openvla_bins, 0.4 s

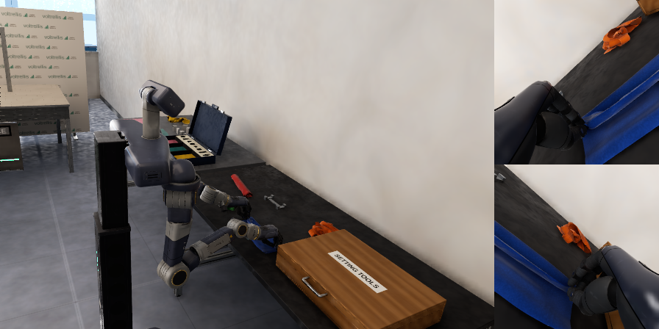R 115 348 1721, 35 78 51, 78 -55 31, 0, tips 16 43 122, 21 57 125, 5 54 124, -12 51 121, -28 53 109. L 0 254 1941, 34 78 51, -87 47 -13, 0, tips 15 -40 124, 17 -50 125, 4 -45 125, -13 -47 121, -28 -49 109. Base. Camera 1799, 8 -93 -35

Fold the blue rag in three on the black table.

128 126 127 128 128 128 12 126 111 133 128 140 131 127 137 130 128 135 128 128 136 128 128 127 128 128 128 128 0 126 148 134 129 111 133 127 112 132 128 119 128 128 118 128 128 128 128
